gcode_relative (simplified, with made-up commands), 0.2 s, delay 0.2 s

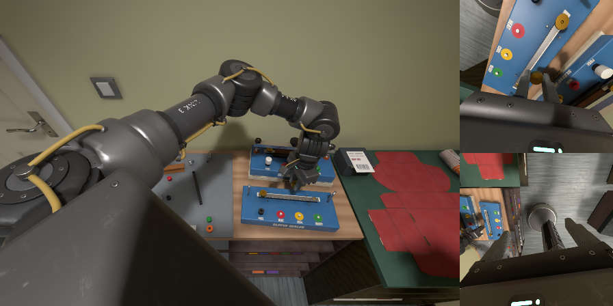R 371 -291 1365, 0 0 -100, -61 -79 0, 110. L 563 120 987, 0 0 -100, 57 82 -1, 24. Head 40 49. Camera 111 49 1603, 51 42 -75, 64 -77 0

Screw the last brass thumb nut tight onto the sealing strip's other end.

T2 G91 G1 X12.3 Y-25.1 Z-13.5 A0.0 B-0.1 C4.4 S18.1
